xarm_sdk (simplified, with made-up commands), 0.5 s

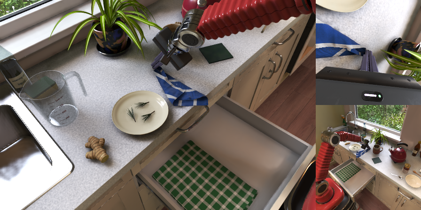R 791 82 320, 62 -3 -78, 78 4 62, 1. Camera 292 552 882, 48 -44 -76, -73 -68 -7
arm.set_servo_cartesian([791.2, 82.2, 320.4, 141.5, 2.7, 91.0])
arm.set_gripper_position(8)

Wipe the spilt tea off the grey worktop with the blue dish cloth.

arm.set_servo_cartesian([809.0, 79.1, 314.4, 139.0, 1.6, 89.1])
arm.set_gripper_position(0)
